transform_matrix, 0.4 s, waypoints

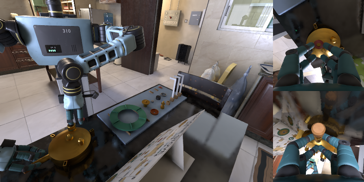R 495 -131 818, -5 78 -63, -88 -33 -34, 14, tips 18 -16 130, 19 15 130, -19 5 131, -19 -5 131. L 441 19 920, -2 -9 -100, 100 -3 -1, 20, tips 19 18 130, 19 -18 131, -19 -14 129, -19 13 129. Base. Camera 892 77 1302, -78 37 -51, 40 92 5
right matrix: 0.471 -0.880 -0.053 0.495 -0.535 -0.333 0.776 -0.131 -0.701 -0.338 -0.628 0.818; gripper: 0.014; thumb: 0.018 -0.016 0.130; index: 0.019 0.015 0.130; middle: -0.019 0.005 0.131; ring: -0.019 -0.005 0.131
left matrix: 0.033 0.999 -0.015 0.441 0.995 -0.034 -0.090 0.019 -0.091 -0.012 -0.996 0.920; gripper: 0.020; thumb: 0.019 0.018 0.130; index: 0.019 -0.018 0.131; middle: -0.019 -0.014 0.129; ring: -0.019 0.013 0.129
base: 0.000 0.000 0.000

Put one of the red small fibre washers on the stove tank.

right matrix: 0.473 -0.880 -0.053 0.495 -0.534 -0.334 0.776 -0.132 -0.701 -0.338 -0.628 0.818; gripper: 0.000; thumb: 0.018 -0.004 0.125; index: 0.023 -0.007 0.119; middle: -0.019 -0.017 0.119; ring: -0.019 0.017 0.119
left matrix: -0.001 1.000 0.002 0.462 0.995 0.001 -0.100 -0.040 -0.100 0.002 -0.995 0.887; gripper: 0.005; thumb: 0.019 0.015 0.129; index: 0.019 -0.012 0.129; ring: -0.019 0.014 0.129
